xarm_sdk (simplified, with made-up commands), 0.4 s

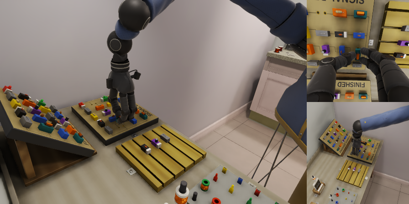R 811 36 855, -1 2 -100, -72 69 2, 9, tips 0 -16 175, 15 15 177, -15 15 177. Base. Camera 666 664 1261, 4 -88 -47, -99 -8 7
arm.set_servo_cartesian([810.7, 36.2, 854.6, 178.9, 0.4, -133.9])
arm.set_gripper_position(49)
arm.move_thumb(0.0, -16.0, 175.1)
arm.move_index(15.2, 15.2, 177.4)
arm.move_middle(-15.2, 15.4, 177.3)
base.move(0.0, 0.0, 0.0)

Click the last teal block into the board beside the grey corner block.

arm.set_servo_cartesian([810.7, 36.6, 849.8, 179.8, 0.3, -133.7])
arm.set_gripper_position(0)
arm.move_thumb(0.0, 20.5, 152.3)
arm.move_index(15.2, -15.2, 161.7)
arm.move_middle(-15.2, -13.8, 161.9)
